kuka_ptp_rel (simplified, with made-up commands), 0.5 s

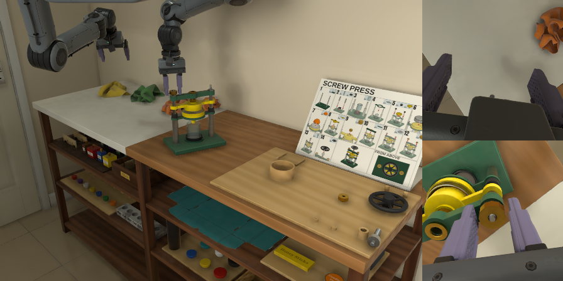R joints 66 6 -97 74 -73 -20 130, 437 10 235, 0 1 -100, -44 90 0, 38. L joints 12 10 -2 94 3 -73 19, 608 324 320, 54 16 -83, 31 -95 2, 94. Torso joints 782. Base. Camera -896 -480 648, 89 23 -40, 24 -97 -2

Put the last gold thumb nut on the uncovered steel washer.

R: PTP_REL {A1 4.42, A2 0.50, A3 -3.31, A4 3.99, A5 0.33, A6 3.81, A7 4.32}
R: GRIP(38.7)
L: PTP_REL {A1 0.01, A2 0.00, A3 0.01, A4 0.11, A5 0.00, A6 -0.13, A7 0.00}
SET_torso({t1 -0.9})
